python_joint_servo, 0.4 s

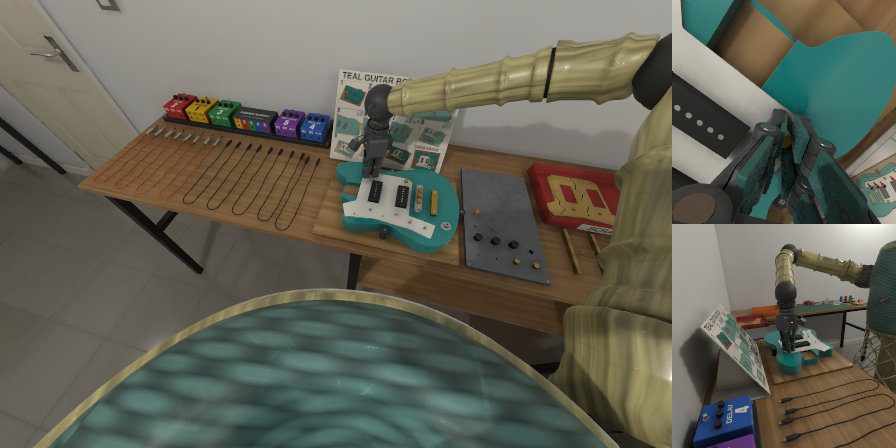R joints 111 26 58 101 -74 -66 -38, 736 -34 80, 0 0 -100, 97 24 0, 7. Torso joints 648. Base. Head 7 55. Camera 121 8 636, 57 7 -82, 12 -99 0
arm.servo_j([1.936, 0.460, 1.018, 1.765, -1.296, -1.146, -0.663])
arm.gripper.move(0.007)
torso.move(0.648)
base.move(0.000, 0.000, 0.000)
head.move(0.119, 0.960)

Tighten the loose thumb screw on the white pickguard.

arm.servo_j([1.993, 0.425, 0.937, 1.764, -1.237, -1.083, 0.142])
arm.gripper.move(0.000)
head.move(0.119, 0.959)
